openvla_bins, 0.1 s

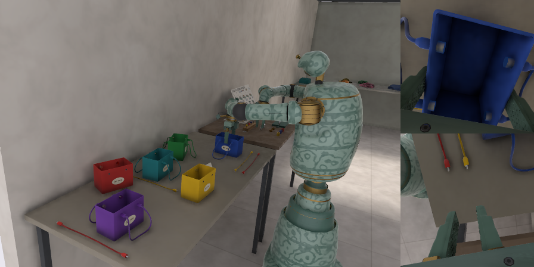R 375 -48 1902, -13 98 17, -90 -19 40, 26. L 179 34 1840, -6 95 31, 48 -25 84, 93. Base. Camera 688, 6 -95 -31

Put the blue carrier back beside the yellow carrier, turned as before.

128 128 128 128 128 128 59 128 128 128 128 128 128 208 128 128 128
